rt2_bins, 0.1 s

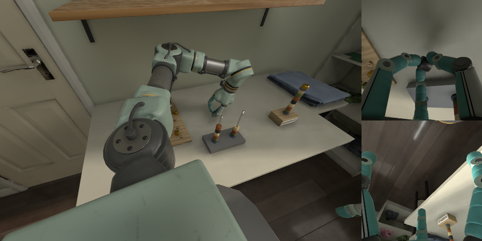R 451 -34 227, 0 0 -100, 0 100 0, 142, tips 0 -82 147, 71 41 147, -71 41 147. L 415 497 72, -19 19 -96, 98 8 -18, 16, tips 0 17 147, 8 -5 143, -17 -12 147. Base. Head 67 46. Camera 56 77 550, 26 64 -72, 92 -38 0

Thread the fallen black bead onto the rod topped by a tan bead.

0 128 128 128 128 128 128 0 128 128 128 128 128 128 128 128 128 127 131 127 132 132 129 253 128 128 128 128 127 127 127 129 128 128 128 128 128 128
